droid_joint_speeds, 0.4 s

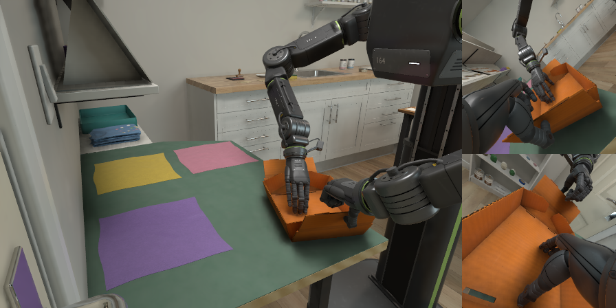R joints 67 21 -116 93 45 -24 26, 404 39 14, 1 0 -100, 29 96 0, 81, tips 12 -11 103, 18 89 104, 3 90 105, -10 90 103, -23 86 87. L joints 56 64 -95 90 -29 45 70, 413 211 88, 3 -38 -93, -4 92 -38, 27, tips 15 -12 90, 13 -66 91, 5 -36 62, -8 -34 55, -18 -33 50. Torso joints 799. Base. Camera 768 672 435, -24 -90 -37, -97 26 -1

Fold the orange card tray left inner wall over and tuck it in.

[0.00, 0.00, 0.00, 0.00, 0.00, 0.00, 0.00, 0.00, 0.000, 0.000, 0.000, 0.000, 0.000, 0.000, 0.000, 0.000, 0.000, 0.000, 0.000, 0.000, 0.000, 0.000, 0.000, -0.08, -0.02, 0.04, -0.39, 0.19, 0.39, -0.30, 0.67, -0.005, 0.000, 0.000, 0.000, 0.000, 0.000, 0.000, 0.000, 0.000, 0.000, 0.000, 0.000, 0.000, 0.000, 0.000, 0.000, 0.000, 0.000, 0.000]
